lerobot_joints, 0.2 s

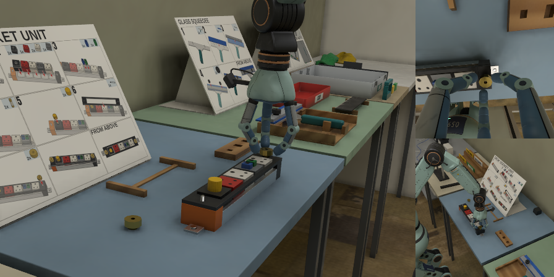R joints 28 20 116 8 36 91, 359 -205 864, 0 0 -100, -57 -82 0, 32, tips 0 -24 147, 20 12 146, -23 10 147. Torso joints 220. Base. Camera 28 750 1145, 42 -87 -26, -89 -45 6
{"j1.pos": 28.2, "j2.pos": 19.9, "j3.pos": 115.5, "j4.pos": 7.5, "j5.pos": 36.2, "j6.pos": 91.1, "grip.pos": 22, "thumb_x.pos": 0.0, "thumb_y.pos": -23.5, "thumb_z.pos": 146.5, "index_x.pos": 20.0, "index_y.pos": 11.5, "index_z.pos": 146.2, "middle_x.pos": -22.7, "middle_y.pos": 10.2, "middle_z.pos": 146.6, "t1.pos": 219.7, "forward.pos": 0.0, "left.pos": 0.0, "turn_left.pos": 0.0}

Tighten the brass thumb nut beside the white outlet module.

{"j1.pos": 28.2, "j2.pos": 20.8, "j3.pos": 115.7, "j4.pos": 7.8, "j5.pos": 35.1, "j6.pos": 91.0, "grip.pos": 21, "thumb_x.pos": 0.0, "thumb_y.pos": -22.6, "thumb_z.pos": 146.5, "index_x.pos": 20.5, "index_y.pos": 11.1, "index_z.pos": 146.2, "middle_x.pos": -20.5, "middle_y.pos": 11.1, "middle_z.pos": 146.3, "t1.pos": 219.7, "forward.pos": 0.0, "left.pos": -0.1, "turn_left.pos": 0.0}
